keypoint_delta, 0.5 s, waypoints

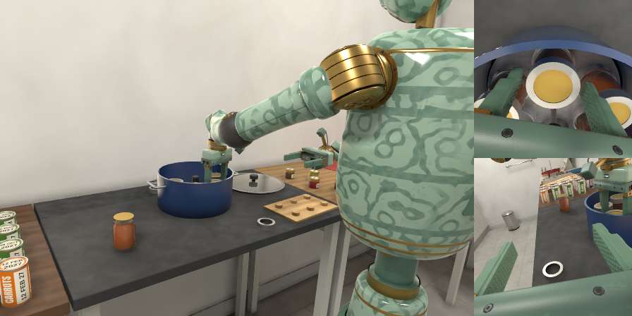R 222 286 1129, -83 7 -55, -55 0 83, 90. L -52 381 1136, 0 100 1, -60 1 -80, 70. Base. Camera 479, 1 25 97, 100 -6 0

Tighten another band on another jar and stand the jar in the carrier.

R500500500 L503458498502500499497500503 B500500500
